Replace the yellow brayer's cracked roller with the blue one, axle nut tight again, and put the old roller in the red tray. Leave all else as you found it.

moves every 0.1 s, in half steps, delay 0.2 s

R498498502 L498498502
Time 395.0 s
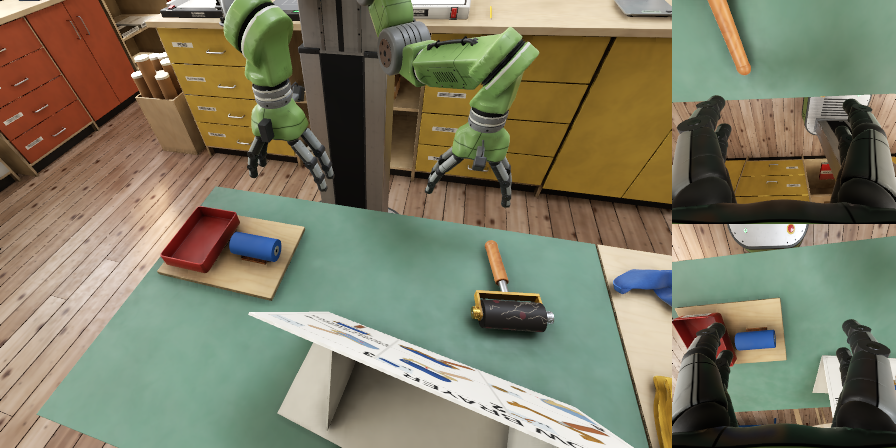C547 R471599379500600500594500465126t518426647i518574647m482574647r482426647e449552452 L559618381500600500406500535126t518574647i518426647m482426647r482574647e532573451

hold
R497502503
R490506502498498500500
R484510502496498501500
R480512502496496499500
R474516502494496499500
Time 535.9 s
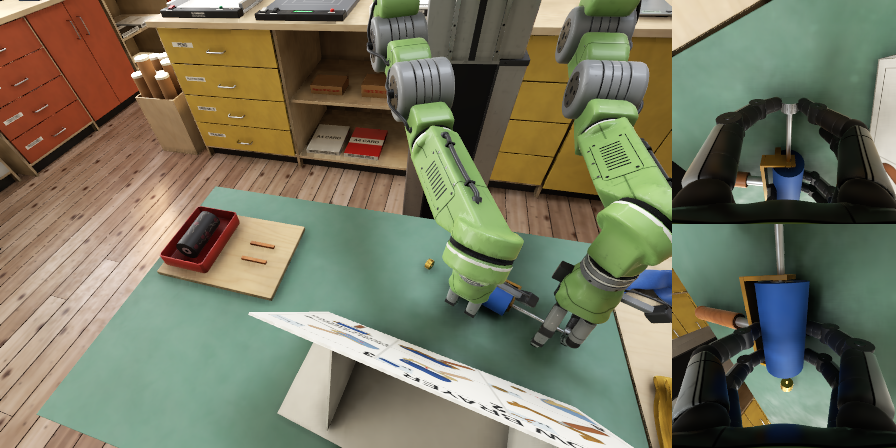C547 R556641338526590535442543431043t518471646i518529646m482529646r482471646e531568392 L585640318500600500435500424014t518521646i518491646m482436646r482553646e609575391

L492498508
L490498510500500502500
L490498510
L492498508
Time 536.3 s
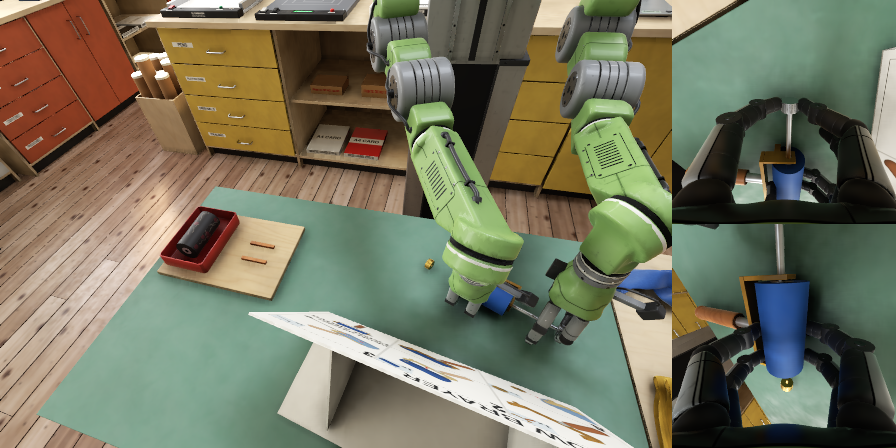C547 R556641338526590535442543431043t518471646i518529646m482529646r482471646e531568392 L583640319499600500435500424014t518521646i518491646m482436646r482553646e608575392

L492498508
L492498510
L492498510
L492498508
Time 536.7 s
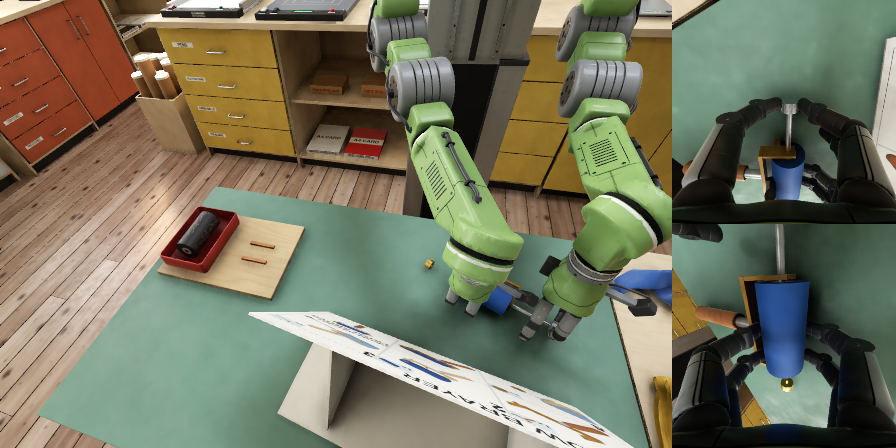C547 R556641338526590535442543431043t518471646i518529646m482529646r482471646e531568392 L581640320499600500435500424014t518521646i518491646m482436646r482553646e608575393

L492498508502500502500
L492498508
L492500508
L492500510
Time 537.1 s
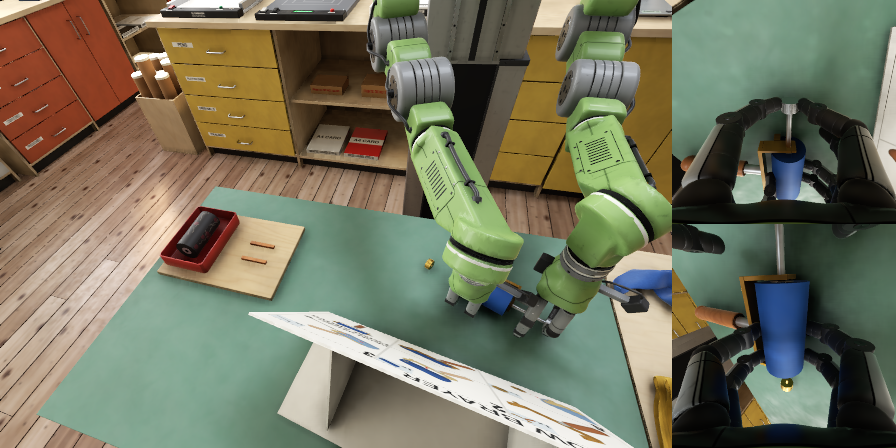C547 R556641338526590535442543431043t518471646i518529646m482529646r482471646e531568392 L579640322498600501435500424014t518521646i518491646m482436646r482553646e607575394

L492498510
L494498508
L494498508
L492498510
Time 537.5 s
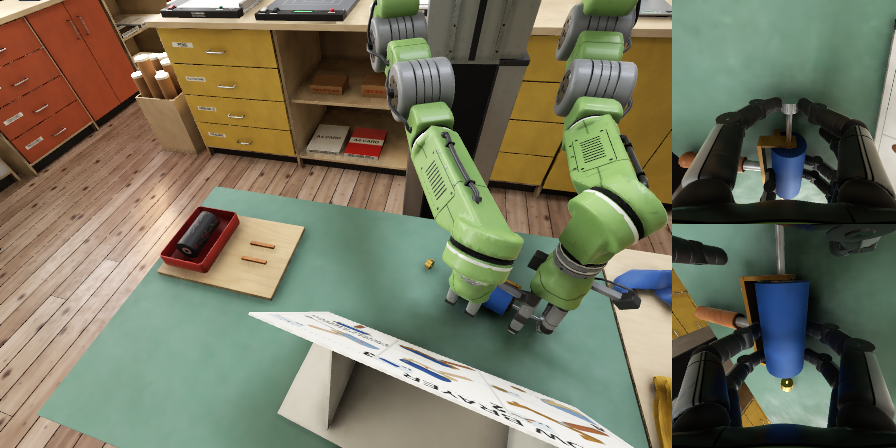C547 R556641338526590535442543431043t518471646i518529646m482529646r482471646e531568392 L578640323498600501435500424014t518521646i518491646m482436646r482553646e607575395

L492498510
L492498508500500502500
L492498508
Ri500458480 L492500508
